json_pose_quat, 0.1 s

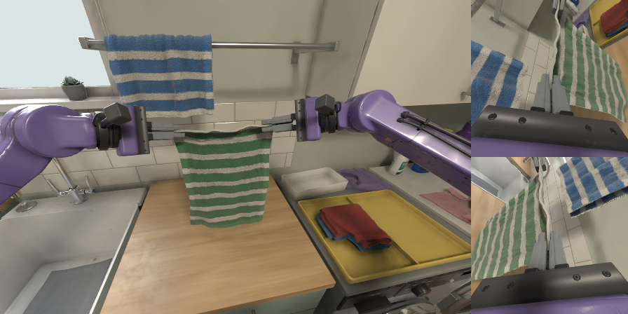R 540 -171 447, 51 82 -26, 46 0 89, 7. L 540 55 446, 51 -82 -26, -45 0 -89, 6. Base. Head -10 30. Camera 139 -16 597, 85 -15 -50, -17 -98 0
{"right": {"position": [0.540, -0.171, 0.447], "rotation": [0.048, 0.367, 0.705, 0.605], "gripper": 0.007}, "left": {"position": [0.540, 0.055, 0.446], "rotation": [0.049, -0.362, 0.706, -0.606], "gripper": 0.006}, "base": [0.000, 0.000, 0.000], "head": [-0.175, 0.523]}

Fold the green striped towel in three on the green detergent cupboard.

{"right": {"position": [0.569, -0.154, 0.446], "rotation": [0.045, 0.369, 0.705, 0.604], "gripper": 0.008}, "left": {"position": [0.569, 0.072, 0.446], "rotation": [0.044, -0.366, 0.706, -0.605], "gripper": 0.000}}
